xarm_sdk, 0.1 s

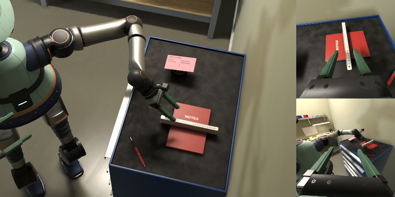R 373 -53 316, -25 95 -16, 95 21 -23, 80. L 484 494 88, 52 45 -72, 67 -74 2, 50. Camera 1120 -55 1490, -45 30 -84, 52 85 2
right.set_servo_cartesian([372.8, -52.9, 315.9, -125.5, -73.9, 49.2])
right.set_gripper_position(850)
left.set_servo_cartesian([484.2, 494.0, 88.1, 178.1, -43.6, 43.4])
left.set_gripper_position(531)

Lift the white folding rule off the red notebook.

right.set_servo_cartesian([372.4, -53.0, 316.0, -125.4, -73.9, 49.2])
left.set_servo_cartesian([495.8, 498.3, 82.2, 178.8, -43.4, 45.9])
